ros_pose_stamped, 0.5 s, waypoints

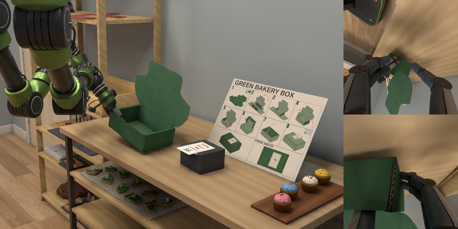R 577 225 84, 53 11 -84, 2 99 14, 4, tips 0 -16 145, 12 4 145, -12 5 144. L 533 378 204, 12 -51 -85, 85 49 -18, 44, tips 0 31 146, 12 -30 146, -12 -30 147. Base. Camera -367 -1245 614, 62 73 -28, 77 -64 1
right_pose: {position: {x: 0.5767, y: 0.2247, z: 0.0842}, orientation: {x: 0.026, y: 0.960, z: 0.065, w: 0.272}}
right_gripper: {position: 0.0035}
right_thumb: {thumb_x: 0.0000, thumb_y: -0.0162, thumb_z: 0.1447}
right_index: {index_x: 0.0115, index_y: 0.0042, index_z: 0.1452}
right_middle: {middle_x: -0.0115, middle_y: 0.0046, middle_z: 0.1443}
left_pose: {position: {x: 0.5335, y: 0.3782, z: 0.2038}, orientation: {x: 0.461, y: 0.845, z: -0.203, w: 0.181}}
left_gripper: {position: 0.0440}
left_thumb: {thumb_x: 0.0000, thumb_y: 0.0310, thumb_z: 0.1456}
left_index: {index_x: 0.0115, index_y: -0.0301, index_z: 0.1462}
left_middle: {middle_x: -0.0115, middle_y: -0.0301, middle_z: 0.1465}
base: {forward: 0.0000, left: 0.0000, turn_left: 0.000}

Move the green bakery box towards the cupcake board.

right_pose: {position: {x: 0.5759, y: 0.2241, z: 0.0850}, orientation: {x: 0.025, y: 0.959, z: 0.063, w: 0.275}}
right_gripper: {position: 0.0000}
right_thumb: {thumb_x: 0.0000, thumb_y: 0.0068, thumb_z: 0.1327}
right_index: {index_x: 0.0115, index_y: -0.0125, index_z: 0.1373}
right_middle: {middle_x: -0.0115, middle_y: -0.0081, middle_z: 0.1376}
left_pose: {position: {x: 0.5325, y: 0.3780, z: 0.2041}, orientation: {x: 0.460, y: 0.845, z: -0.204, w: 0.181}}
left_thumb: {thumb_x: 0.0000, thumb_y: 0.0307, thumb_z: 0.1459}
left_index: {index_x: 0.0115, index_y: -0.0302, index_z: 0.1462}
left_middle: {middle_x: -0.0115, middle_y: -0.0303, middle_z: 0.1464}
base: {forward: 0.0423, left: -0.0925, turn_left: 0.000}
